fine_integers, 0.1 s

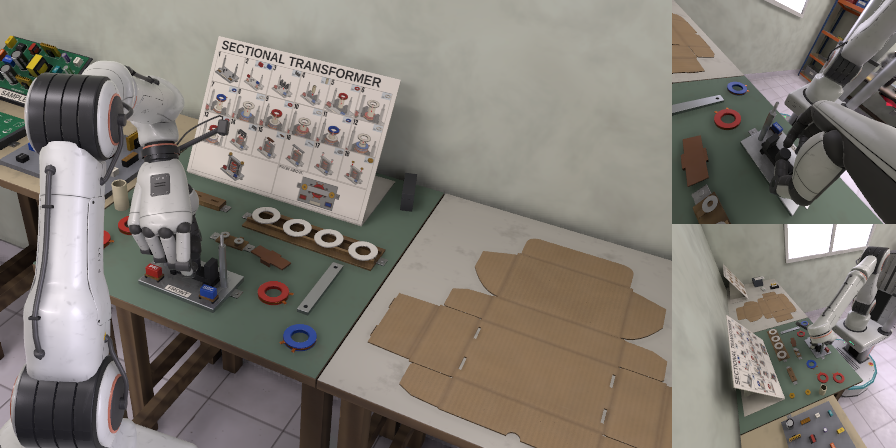R 480 57 34, 5 -19 -98, -93 -36 2, 14, tips 24 41 154, 24 91 157, 9 63 98, -14 57 86, -31 56 79. Base. Camera -444 -493 899, 77 24 -58, 33 -94 5
47995,5687,3433,24780,-16944,2296,1414,2421,4135,15428,2448,9089,15651,929,6269,9809,-1383,5737,8584,-3077,5643,7862,0,0,0

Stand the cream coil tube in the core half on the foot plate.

48011,5697,4551,24783,-16947,2303,1407,2417,4153,15428,2437,9126,15646,928,6199,10349,-1384,5822,9086,-2994,5590,8118,0,4,0
